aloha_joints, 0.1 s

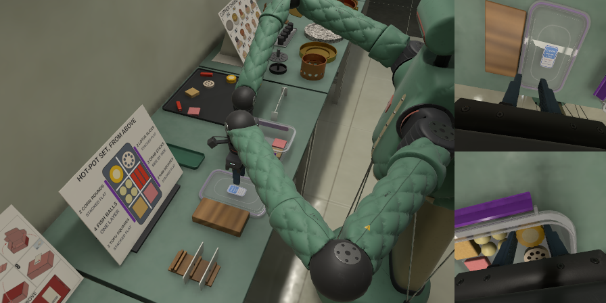R joints 109 21 -120 112 -81 62 1, 659 35 848, 0 0 -100, 99 -13 0, 48. L joints 105 69 -101 127 -85 88 50, 603 333 962, 0 -1 -100, -14 -99 1, 31. Torso joints 583. Base. Camera 408 1195 1863, 19 -72 -67, -97 -26 0
[1.824, 1.199, -1.765, 2.217, -1.477, 1.543, 0.866, 0.28, 1.911, 0.366, -2.100, 1.951, -1.407, 1.091, 0.017, 0.43, 0.583, 0.000, 0.000, 0.000]

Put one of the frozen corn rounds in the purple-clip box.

[1.824, 1.199, -1.765, 2.217, -1.477, 1.543, 0.866, 0.28, 1.913, 0.367, -2.101, 1.955, -1.416, 1.088, 0.022, 0.57, 0.583, 0.000, 0.000, 0.000]
